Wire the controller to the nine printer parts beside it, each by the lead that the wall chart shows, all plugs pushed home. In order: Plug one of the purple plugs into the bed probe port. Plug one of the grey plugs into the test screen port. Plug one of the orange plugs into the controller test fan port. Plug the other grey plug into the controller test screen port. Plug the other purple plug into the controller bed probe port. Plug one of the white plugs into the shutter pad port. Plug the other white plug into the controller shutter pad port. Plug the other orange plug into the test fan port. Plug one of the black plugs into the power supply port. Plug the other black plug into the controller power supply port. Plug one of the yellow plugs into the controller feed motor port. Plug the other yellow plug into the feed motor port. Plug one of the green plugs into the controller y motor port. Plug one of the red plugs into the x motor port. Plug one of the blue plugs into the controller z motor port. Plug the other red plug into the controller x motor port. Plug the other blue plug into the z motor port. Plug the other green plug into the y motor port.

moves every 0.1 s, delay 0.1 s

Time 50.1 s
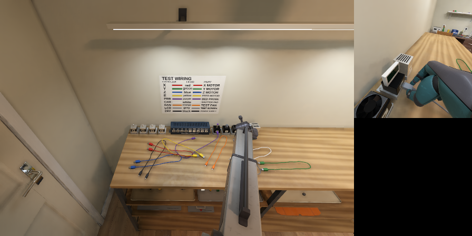C540 R625699446499586550600501499000t515537622i516562622m507533570r492529564l483531557e589652396

R499500504
hold
R499501503
hold
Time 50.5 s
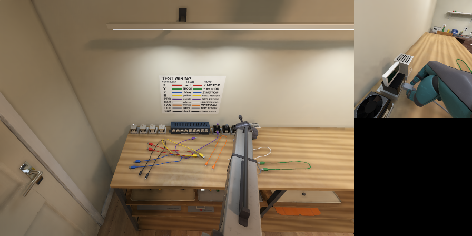C540 R625699447499587550600501499000t515537622i516562622m507533570r492529564l483531557e589652396

hold
hold
R499501504t503518492i503481494
R498501506
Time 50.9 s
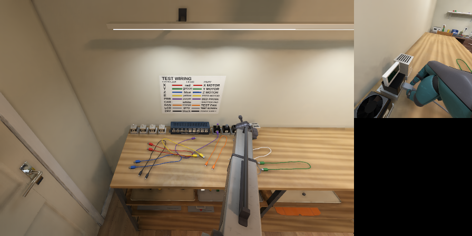C540 R625699447499587550600501499000t515537622i516562622m507533570r492529564l483531557e589652396

R497501507i503480494
R497501508t505521491i504475492l500500501
R497501509t506526487i506469488
R497502509i504470488
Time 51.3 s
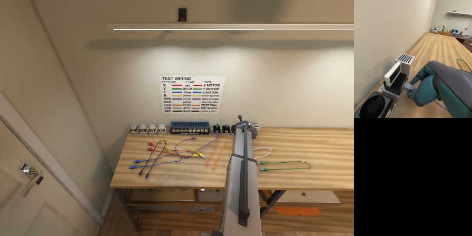C539 R624701455498587550600501502000t514538621i520563623m507533570r492529564l483531557e589654403

R496502510t507523489i501472489
R497502509t508522490i503474491l501500500
Rt509522490
R497502507t509523489i504471489
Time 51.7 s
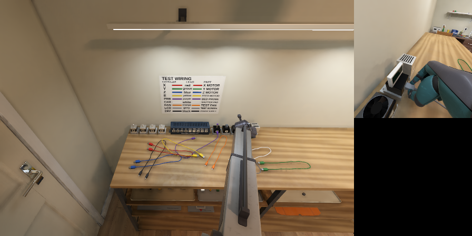C539 R623701456498587550600501502000t512539621i519564623m507533570r492529564l483531557e588654405

Rt509522490
Rt506524488i500471489
Rt506526487i504469489
Rt506527486i505468488
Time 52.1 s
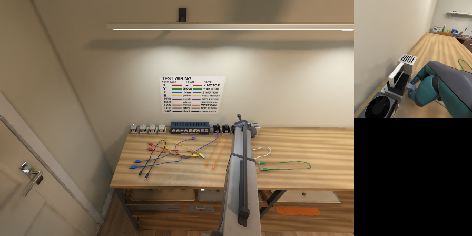C539 R623701457498587550600501502000t511540620i515564622m507533570r492529564l483531556e588654406

Ri506467487
hold
Rt506520491i504476492
R498502503t502507498i501491499r500500499
R499502502t500499500i499500500r499500500
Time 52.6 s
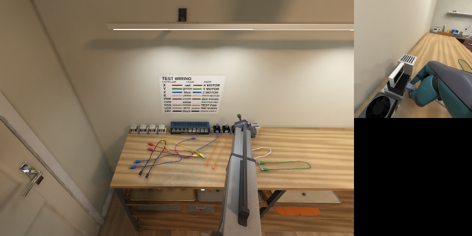C539 R623701457498587550600501502000t511540620i516564623m507533570r492529564l483531556e588654406

R500502502i499500500r499500500
R501500499t500499500i499500500r500500499
R500490494t500499500r500500499
R500479491t500497500i500502500
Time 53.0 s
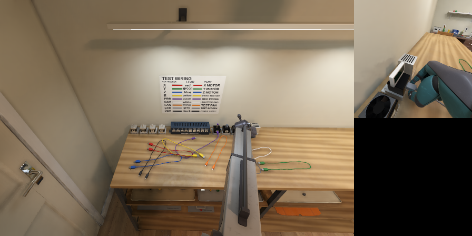C540 R625700450499586550600501499000t511538621i516567623m507533570r492529564l483531556e588652399

R499474490t500495499i500504500
R499476491t502493500i500503500m500500505r500500503l500499504
R499486494t503494501i499500500m500501505l500500509
Ri500498500m500502511r499501509l500500507
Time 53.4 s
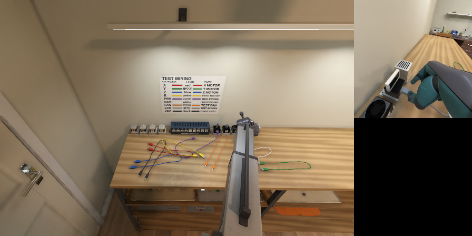C540 R624690445499586550600501499003t511533620i515569623m507533571r492529565l483530557e588644395

Rt502497501i500498500m500501506l500502510
Rm500501504
Rm499502506r500501503
Rm499502506r500501503 B499495500
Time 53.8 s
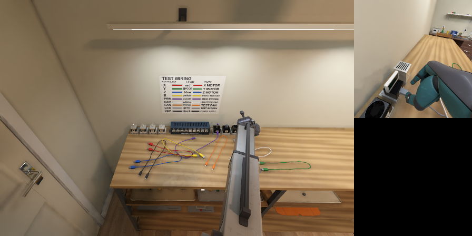C540 R624689445499586550600501499007t514528622i515567623m507534580r491530575l482531568e588643394

Rt501500500r500501502l500501502 B496486500
Rm500501502l500501502 B492476500
B489468500
B487460500
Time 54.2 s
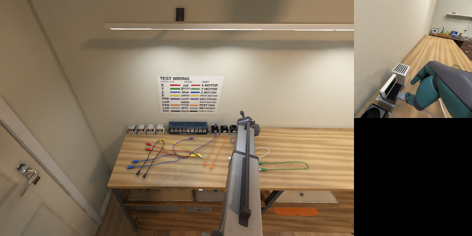C540 R628692449499586550600501501008t515528622i515567623m506536586r491531578l482532570e593646398

B485455501
B484451501
B483448500
B483448500
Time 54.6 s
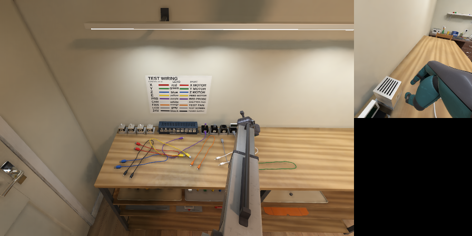C540 R629692448499586550600501501008t515528622i515567623m506536586r491531578l481532570e593646397

B484450501
B485454501
B487460500
B490468500
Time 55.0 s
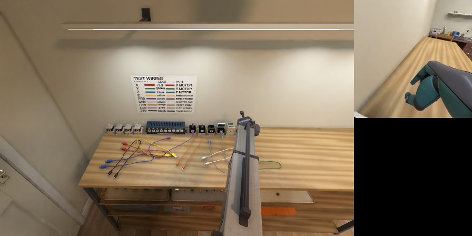C540 R629692449499586550600501500008t515528622i515567623m506536586r491531578l481532570e595645398

B493477500
R498499501 B496487500
hold
hold
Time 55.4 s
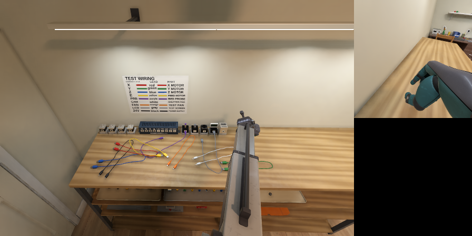C539 R624692452498586550600501502009t515528622i515567623m506536586r491531578l481532570e588645400

hold
hold
R478500494500487500500t500499500i500501500
R456500487500474500500t500498500i500502500
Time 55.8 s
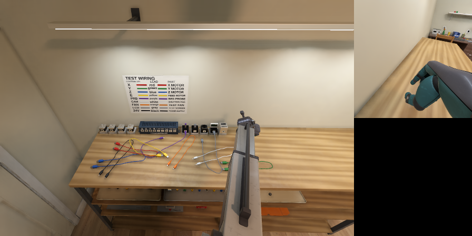C539 R624691452498586550600501502009t515528622i515567623m506536586r491531578l481532570e589645401

R450500483500471499500
R453500485500472500500
R452500486500471500500
R450500485500469500500
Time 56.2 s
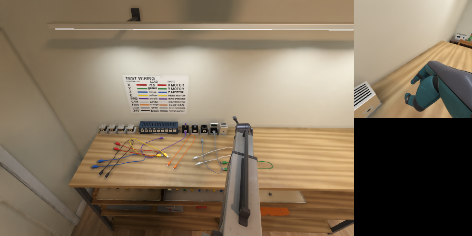C539 R605692446480587546592501539011t515526622i515569623m506536586r491531578l481532570e582645386

R451500486500470501500
R452500487500471501500
R451500486500470501500
R449500486500469501500
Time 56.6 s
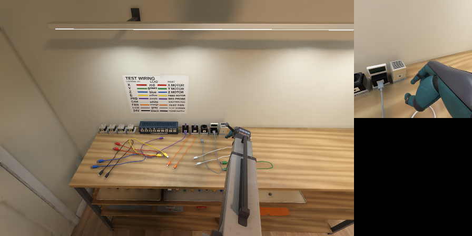C539 R583692439463587533567501574011t515526622i515569623m506536586r491531578l481532570e577645377

R450500487500470501500
R451500487500471501500
R450501487500470501500
R448501487500469501500
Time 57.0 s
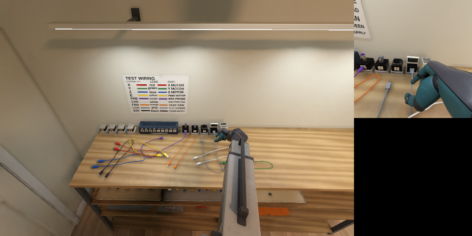C539 R562692432453587514530501595011t515526622i515569623m506536586r491531578l481532570e573645374

R449500487500470501500
R451500487500471501500
R449500487500470501500
R448500487500470501500
